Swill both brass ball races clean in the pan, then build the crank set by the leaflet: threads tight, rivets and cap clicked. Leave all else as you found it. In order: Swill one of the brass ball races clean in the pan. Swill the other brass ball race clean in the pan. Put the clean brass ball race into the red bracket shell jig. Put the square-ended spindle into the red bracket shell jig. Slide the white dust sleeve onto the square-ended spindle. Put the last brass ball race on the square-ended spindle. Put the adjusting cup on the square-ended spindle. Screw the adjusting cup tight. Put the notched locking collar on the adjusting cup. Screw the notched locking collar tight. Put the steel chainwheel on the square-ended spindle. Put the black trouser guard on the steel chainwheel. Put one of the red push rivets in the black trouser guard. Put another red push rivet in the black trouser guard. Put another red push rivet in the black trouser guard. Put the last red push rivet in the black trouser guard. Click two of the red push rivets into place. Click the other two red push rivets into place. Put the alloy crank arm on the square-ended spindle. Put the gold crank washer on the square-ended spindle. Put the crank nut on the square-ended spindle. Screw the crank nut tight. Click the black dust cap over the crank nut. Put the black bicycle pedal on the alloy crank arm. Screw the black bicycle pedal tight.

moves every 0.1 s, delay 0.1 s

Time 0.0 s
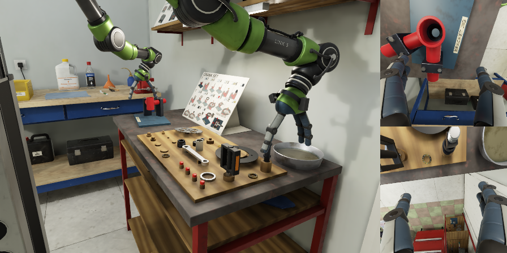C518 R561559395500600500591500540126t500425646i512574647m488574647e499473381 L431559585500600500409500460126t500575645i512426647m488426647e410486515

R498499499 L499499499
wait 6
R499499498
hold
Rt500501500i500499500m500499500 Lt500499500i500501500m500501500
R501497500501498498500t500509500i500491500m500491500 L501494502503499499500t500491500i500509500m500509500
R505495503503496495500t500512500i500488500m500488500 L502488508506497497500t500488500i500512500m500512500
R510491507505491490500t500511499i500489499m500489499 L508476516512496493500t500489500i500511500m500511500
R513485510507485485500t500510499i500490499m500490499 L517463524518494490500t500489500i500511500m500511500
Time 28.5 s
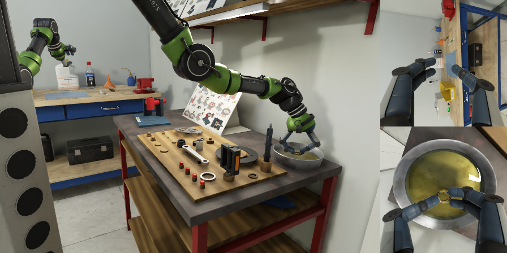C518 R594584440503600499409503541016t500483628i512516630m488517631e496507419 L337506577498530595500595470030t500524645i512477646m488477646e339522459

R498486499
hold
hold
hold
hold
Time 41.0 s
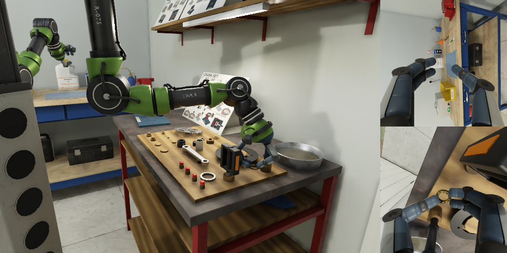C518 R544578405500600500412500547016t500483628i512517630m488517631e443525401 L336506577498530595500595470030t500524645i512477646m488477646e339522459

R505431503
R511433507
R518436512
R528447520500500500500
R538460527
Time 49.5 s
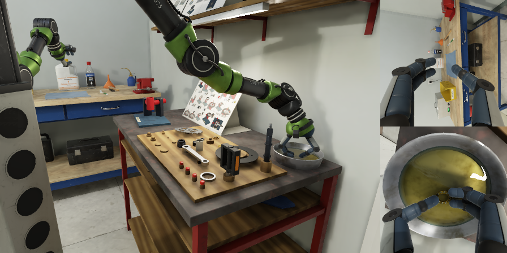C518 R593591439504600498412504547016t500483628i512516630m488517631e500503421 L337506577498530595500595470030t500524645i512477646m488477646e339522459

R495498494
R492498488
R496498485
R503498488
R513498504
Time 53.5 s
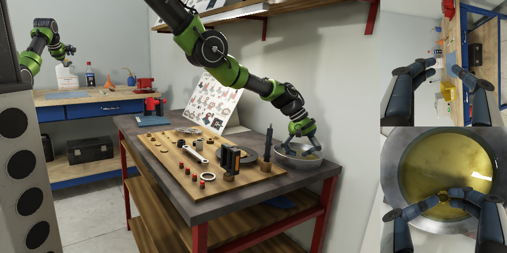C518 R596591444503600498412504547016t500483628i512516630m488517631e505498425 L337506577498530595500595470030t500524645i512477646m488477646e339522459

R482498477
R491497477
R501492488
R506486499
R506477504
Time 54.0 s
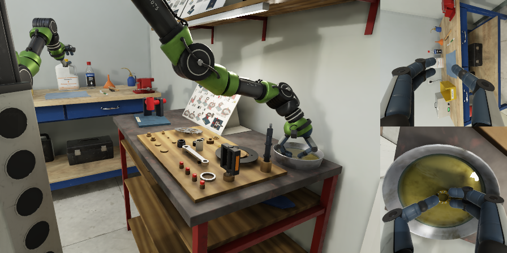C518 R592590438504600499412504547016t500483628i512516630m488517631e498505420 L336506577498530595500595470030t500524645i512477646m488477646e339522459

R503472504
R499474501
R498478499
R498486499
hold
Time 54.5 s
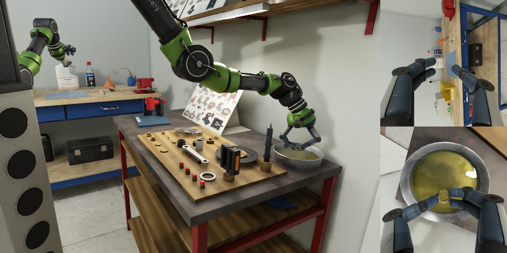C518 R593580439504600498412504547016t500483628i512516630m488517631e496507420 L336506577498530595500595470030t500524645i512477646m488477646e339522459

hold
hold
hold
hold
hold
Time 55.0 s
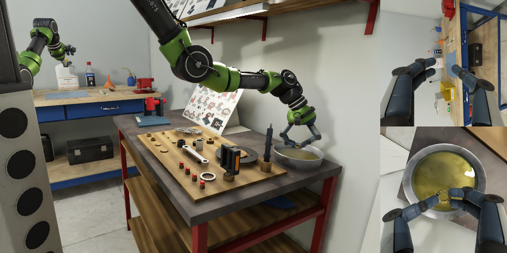C518 R593580440504600498412504547016t500483628i512516630m488517631e496507420 L337506577498530595500595470030t500524645i512477646m488477646e339522459

hold
hold
R498494500
R494488503500499500500
R483482513500496500500
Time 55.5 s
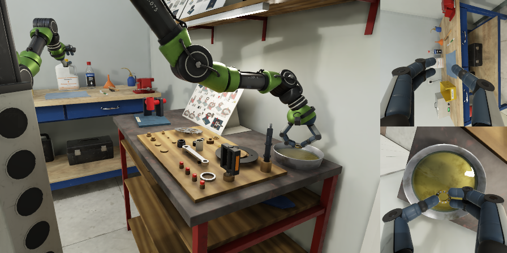C518 R593579440504600498412504547016t500483628i512516630m488517631e495507420 L337506577498530595500595470030t500524645i512477646m488477646e339522459

R470479524500492500500
R458479535500489500500
R450480541500488500500
R446481544500487500500
R445483545500486500500
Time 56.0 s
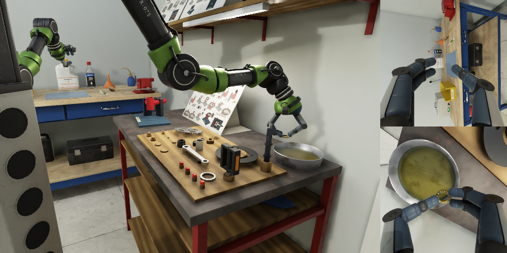C518 R580571451504600499407504536016t500483628i512516630m488517631e482515420 L336506577498530595500595470030t500524645i512477646m488477646e339522459

R445485546501486500500
R445486546501486500500
R444487546501486500500
R444487546500485500500
R444488546500485501500
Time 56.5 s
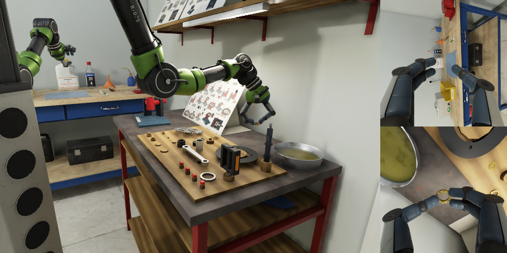C518 R558565471505600500402505517016t500483628i512516630m488517631e469519421 L336506577498530595500595470030t500524645i512477646m488477646e339522459

R445488546500486501500
R445488546501486501500
R445489546501486500500
R444490546501486500500
R444490546501486500500
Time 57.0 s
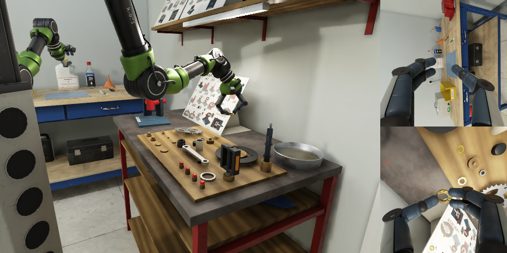C518 R536561490505600501400505497016t500483628i512516630m488517631e461521423 L336506577498530595500595470030t500524645i512477646m488477646e339522459

R444490546500486501500
R445490547500485501500
R445490547500485501500
R445491546501485501500
R444492546501486500500
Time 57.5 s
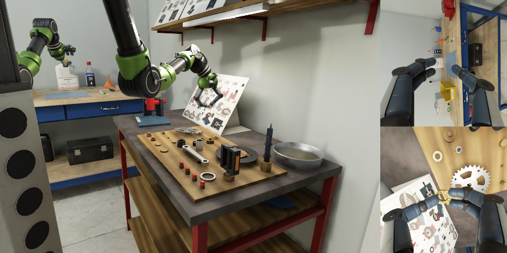C518 R514557510505600502403505477016t500483628i512516630m488517631e457520429 L336506577498530595500595470030t500524645i512477646m488477646e339522459

R444492546501486500500
R444492546501486500500
R445492546501486501500
R445493546501486501500
R445493547501485501500
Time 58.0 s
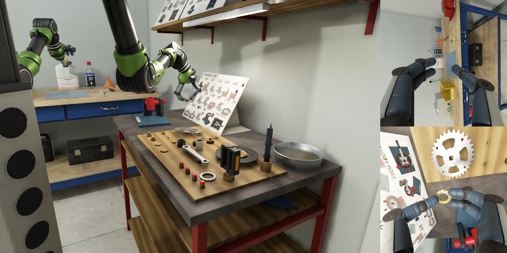C518 R491554530504600503409505458016t500483628i512516630m488517631e452516439 L336507577498530595500595470030t500524645i512477646m488477646e339522458

R444493546501485500500
R444494546501485500500
R444494546501486500500
R445495546501486501500
R445496546501486501500
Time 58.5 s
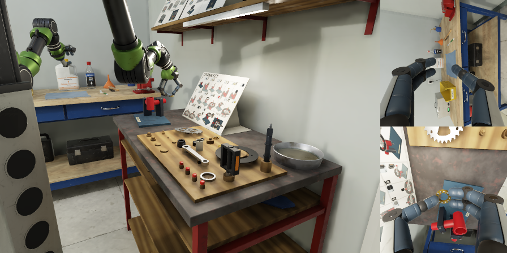C518 R469552550504600504420506441016t500483628i512516630m488517631e446509453 L336507577498530595500595470030t500524645i512477646m488477646e339522458

R445498546501486501500
R447500544501486500500
R450502541501487500500
R460505532501489500500
R472507523501492500500
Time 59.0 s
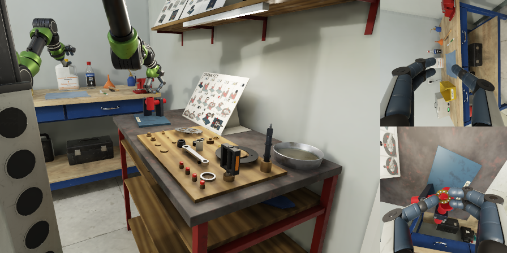C518 R448552569503600505433506426016t500483628i512516630m488517631e439497467 L336507577498530595500595470030t500524645i512477646m488477646e339522458

R485506512
hold
hold
hold
hold
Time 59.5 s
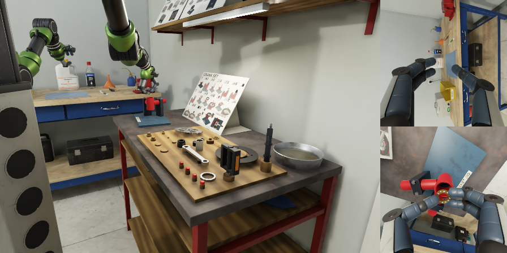C518 R442554574502600506437506423016t500483628i512516630m488517631e437494470 L336507577498530595500595470030t500524645i512477646m488477646e339522458

hold
hold
hold
R503499498
hold
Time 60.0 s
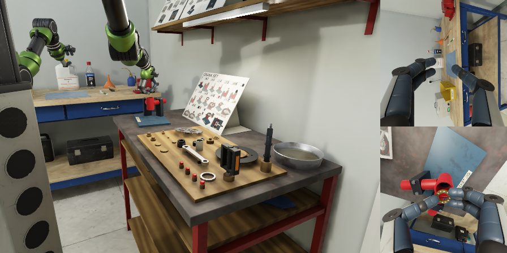C518 R442554574502600506437506423016t500483628i512516630m488517631e437494470 L336507577498530595500595470030t500524645i512477646m488477646e339522458

hold
hold
hold
R501500498
R500502498500500501500
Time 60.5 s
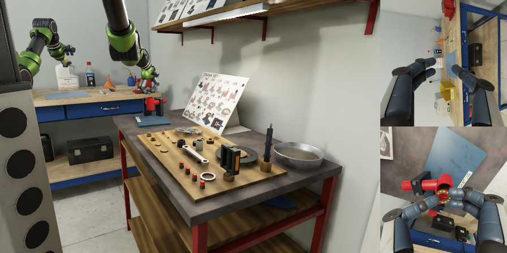C518 R443554573502600506437506423016t500483628i512516630m488517631e438494470 L336507577498530595500595470030t500524645i512477646m488477646e339522458

R500504497
R500505497
R501505498
R501505498
R501505499
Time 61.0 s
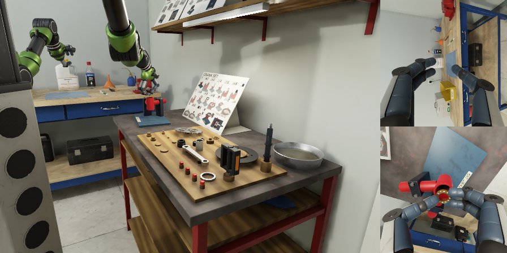C518 R443557573502600506437505423016t500483628i512516630m488517631e438494470 L336507577498530595500595470030t500524645i512477646m488477646e339522458

R501506498
R501506498
R500505498
R500505499
R500505499
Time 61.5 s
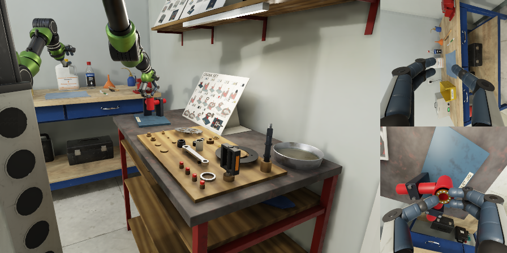C518 R443559573502600506437505423016t500483628i512516630m488517631e438494470 L336507577498530595500595470030t500524645i512477646m488477646e339522458

R501505499t500503499i500497499m500497499
R501499498t500501500i500499500m500499500
Rt500499500i500502501m500502501
Rt500497499i500504500m500504500
Rt500496499i500505500m500505500
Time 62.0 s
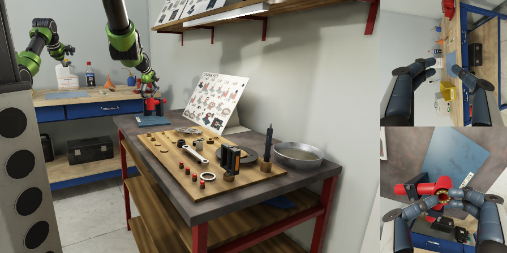C518 R443560573502600506437506423017t500483628i512516630m488517631e438494470 L336507577498530595500595470030t500524645i512477646m488477646e339522458

Rt500497500
Rm500503500
Ri500502501
R503494495500501500500
R506487491500504500500
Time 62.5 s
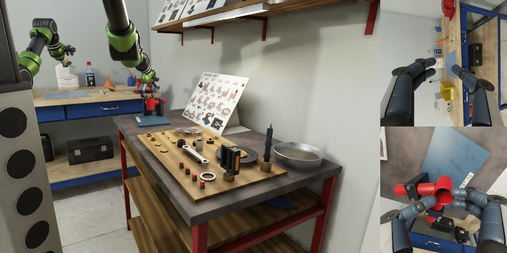C518 R443560573502600506437506423025t500479628i512521630m488522630e438494470 L336507577498530595500595470030t500524645i512477646m488477646e339522458

R516483479500509500500t500499500
R525483466500515500500t500500501i500498500m500499500
R534487454499520501500i500499500
R538491448499523501500t500499501
R541494446498525501500t500501500i500499500m500499500
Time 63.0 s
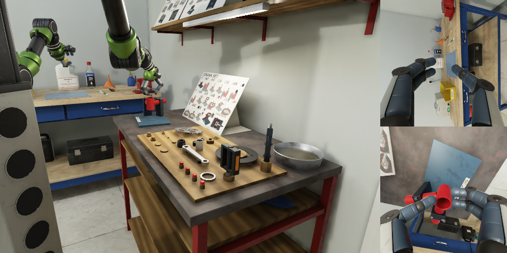C518 R450554562502600506425505435025t500479629i512521631m488521630e441504459 L336507577498530595500595470030t500524645i512477646m488477646e339522458

R541497446498525500500t500500501
R541499446498525500500t500501500
R540501446499525500500t500504498i500497499m500497499
R540502446499525501500t500501500i500499500m500500501
R541503446499525501500m500499500
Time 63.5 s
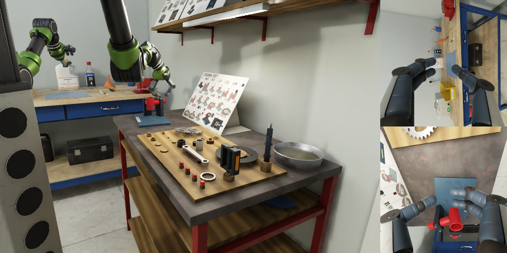C518 R466553541503600504407504464021t500481628i512519630m488520630e446514445 L336507577498530595500595470030t500524645i512477646m488477646e339522458

R541503445498525501500
R541504445498525501500m500499500
R541505446499525501500
R540507446499525501500
R540508446499524500500
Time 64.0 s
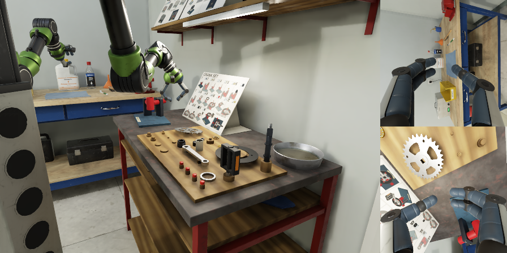C518 R482555519501600502400501498021t500480629i512519630m488519630e450519433 L336507577498530595500595470030t500524645i512477646m488477646e339522458

R540508446499524500500
R540509446499524501500
R540511447499525501500
R539514447499524501500
R538517449499524501500
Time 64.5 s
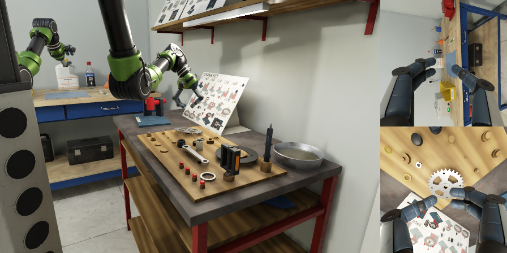C518 R498559497500600501405500532021t500480629i512519630m488519630e452522422 L336506577498530595500595470030t500524645i512477646m488477646e339522459

R531518457499520500500
R523519468500515500500
R513515481
R506509490500504500500
R502503496
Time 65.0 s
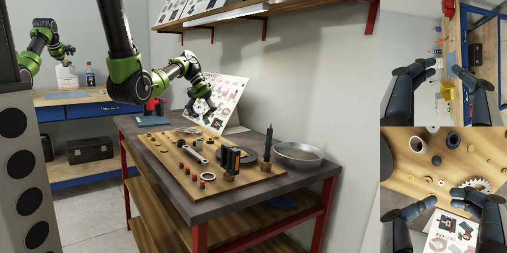C518 R509566483500600501415499553021t500480629i512519630m488519630e452523416 L336506577498530595500595470030t500524645i512477646m488477646e339522459

hold
hold
hold
hold
R499500499
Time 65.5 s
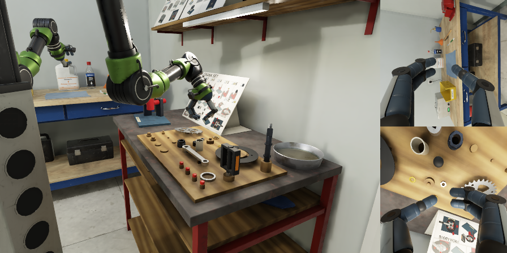C518 R509567482500600501416499554021t500480629i512519630m488519630e453523417 L336506577498530595500595470030t500524645i512477646m488477646e339522459

hold
hold
R499498499 L500498499
R500492499e501493501 L500492499e500493501
R500484499e501484501 L500483499e500484501
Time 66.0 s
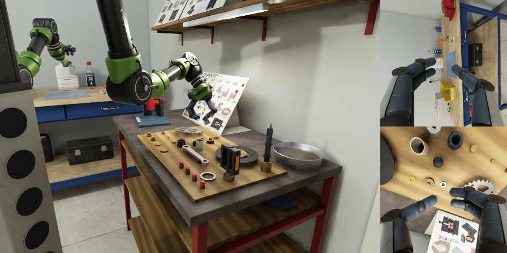C518 R509567482500600501416500554021t500480629i512519630m488519630e452523416 L336506577498530595500595470030t500524645i512477646m488477646e339522459

R500475499e501476502 L500475499e500476501
R500472499e501472502 L499471498e500472501
R499473499e500472501 L499473498e500472500
R500481499e500479501 L499480498e500479500
L500490499
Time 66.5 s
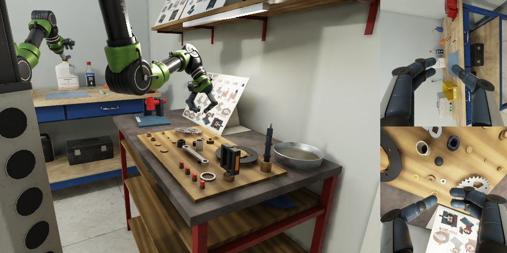C518 R509557482500600501416500554021t500480629i512519630m488519630e453513417 L336497577498530595500595470030t500524645i512477646m488477646e339512459

R500496499
hold
hold
hold
hold
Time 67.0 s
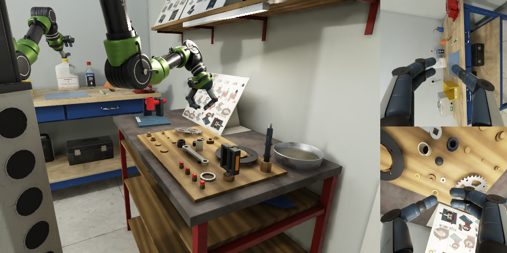C518 R509555482500600501416499554021t500480629i512519630m488519630e453512417 L336495577498530595500595470030t500524645i512477646m488477646e339511459

B502504500
B509514500
B518527500
B525539499
B528545499
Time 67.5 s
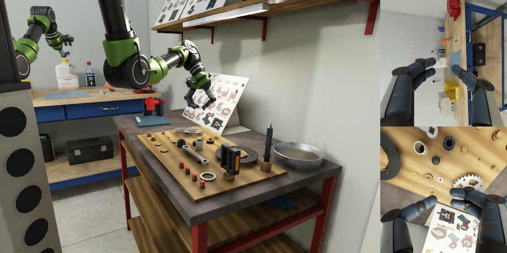C518 R505556487499600501416499554021t500480629i512519630m488519630e446512425 L332494582498530595500595470030t500524645i512477646m488477646e332511468

B528544500
B524537500
B516524500
hold
R506501492
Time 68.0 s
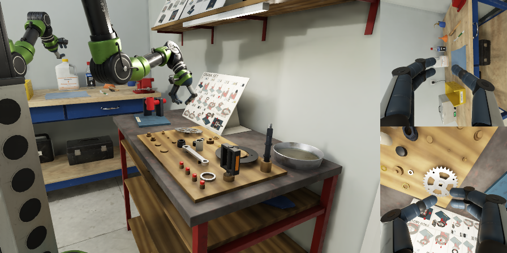C518 R489555507500600500416500554021t500480629i512519630m488519630e434512440 L316497603498531595501595469030t500524645i512477646m488477646e320511482

hold
hold
hold
hold
hold
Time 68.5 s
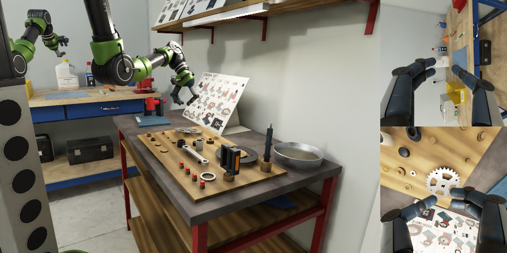C518 R491556505500600501416499554021t500480629i512519630m488519630e434512440 L319495600498530595500595470030t500524645i512477646m488477646e321511482

hold
hold
hold
hold
hold
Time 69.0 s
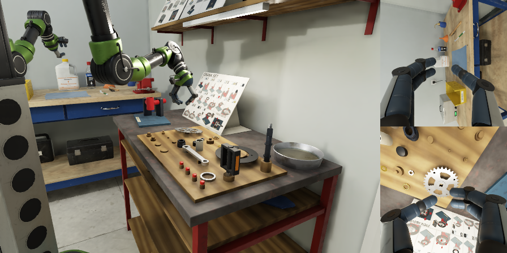C518 R490555505500600501416499554021t500480629i512519630m488519630e434512439 L318495600498530595500595470030t500524645i512477646m488477646e320511482

hold
R503491495500501500500
R508483487500502500500
R520478472500504500500
R530478458500506500500
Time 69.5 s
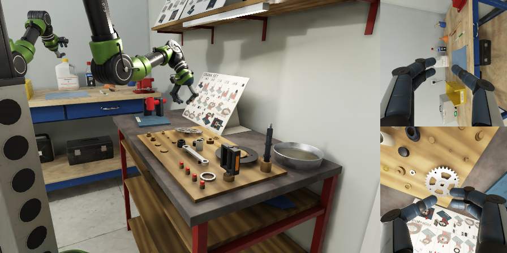C518 R492553503500600501417499555021t500480629i512519630m488519630e434512439 L318495601498530595500595470030t500524645i512477646m488477646e320511482

R538481448500507500500
R542483444500508500500
R543487442499509500500
R544489441499509499500
R544491441499509499500
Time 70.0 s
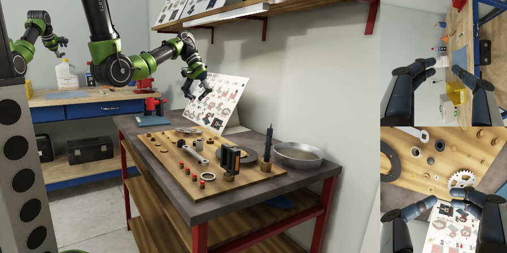C518 R507546482499600501423499564021t500480629i512519630m488519630e436513434 L318495600498530595500595470030t500524645i512477646m488477646e320511482

R544492440499509499500
R544493440499509499500
R544494440499509499500
R544495441499509499500
R545496441500509499500
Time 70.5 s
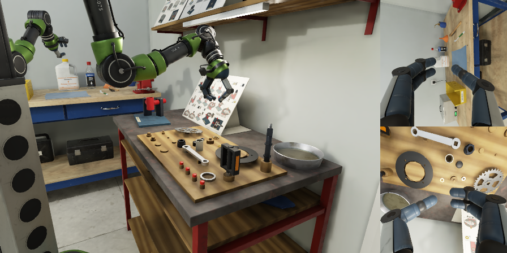C518 R525543458499600501431499573021t500480629i512519630m488519630e441512432 L318495600498530595500595470030t500524645i512477646m488477646e320511482

R545498441500509499500
R544499440499509499500
R544501440499509499500
R544502441499509500500
R543506442499509500500
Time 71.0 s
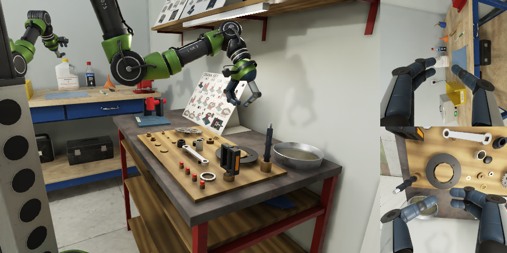C518 R543543434500600500441499581021t500480629i512519630m488519630e453509429 L318495600498530595500595470030t500524645i512477646m488477646e320511482

R540509446499508499500
R531513456499506499500
R521514469500504499500
R511510483
hold
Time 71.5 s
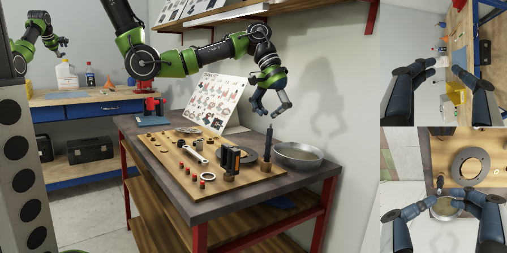C518 R556547416499600500449499586021t500480629i512519630m488519630e463506426 L318495600498530595500595470030t500524645i512477646m488477646e320511482

hold
R499500500
hold
hold
R499506500499504500500
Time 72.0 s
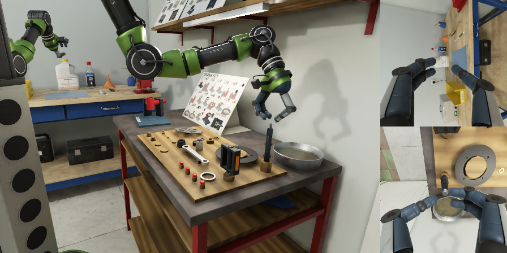C518 R557548415500600500449500586021t500480629i512519630m488519630e463506426 L318495600498530595500595470030t500524645i512477646m488477646e320511482

R499512501499507499500
R499519501
R499523501500504499500
R499525500
R499523499
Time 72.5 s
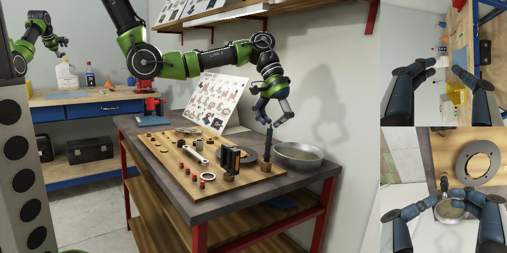C518 R557554415500600499455501589021t500480629i512519630m488519630e463506426 L318495600498530595500595470030t500524645i512477646m488477646e320511482

R499515499
hold
R499502499500500500500
Rt500504500i500496500m500496500
R499499499t500505500i500495500m500495500
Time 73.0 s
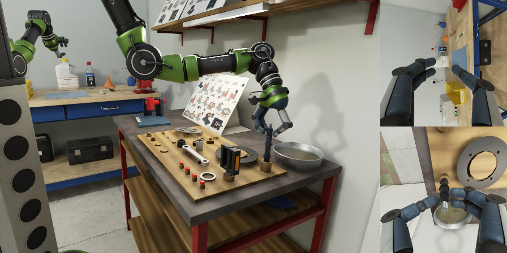C518 R557560415500600499455501589021t500480629i512519631m488519630e463506426 L318495600498530595500595470030t500524645i512477646m488477646e320511482

Rt500505500i500495500m500495500
Rt500505500i500495500m500495500
Rt500505500i500495500m500495500
Rt500505500i500495500m500495500
Rt500501500i500499500m500499500
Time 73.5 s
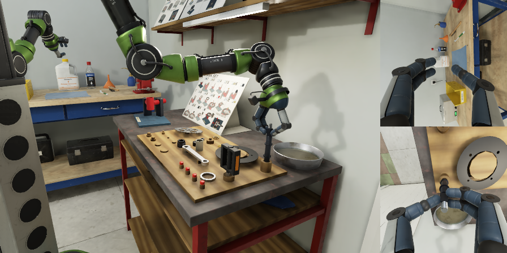C518 R557560415500600499455501589007t500488630i512511631m488512631e463506426 L318495600498530595500595470030t500524645i512477646m488477646e320511482

Rt500502498i500499499m500499499
Rt500504497i500498498m500497498
hold
Ri500497498
hold
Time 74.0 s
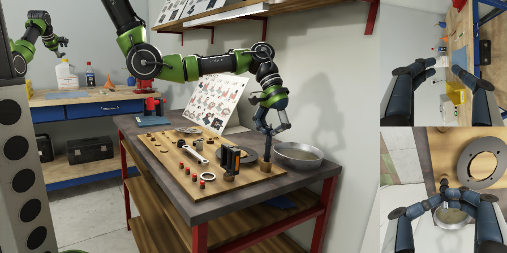C518 R557560415500600499455501589005t500489629i512511630m488511631e463506426 L318495600498530595500595470030t500524645i512477646m488477646e320511482

Ri500497499
hold
hold
hold
hold
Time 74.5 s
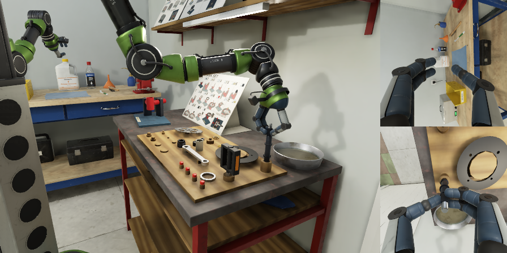C518 R557560415500600499455501589005t500489629i512510630m488511631e463506426 L318495600498530595500595470030t500524645i512477646m488477646e320511482

R498498499
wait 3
R499494500
R498490500
R499486500
R498485499
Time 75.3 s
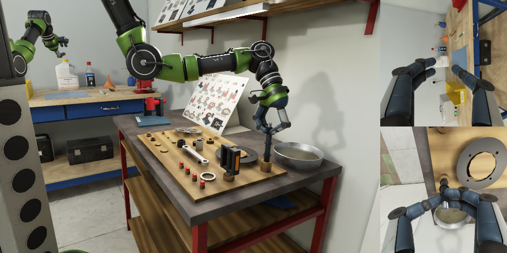C518 R557558415500600499455501589005t500489629i512510630m488512631e463506426 L318495600498530595500595470030t500524645i512477646m488477646e320511482

R499484499
R499484499m500496498
R499484499
R498484501
R494482506500498500500
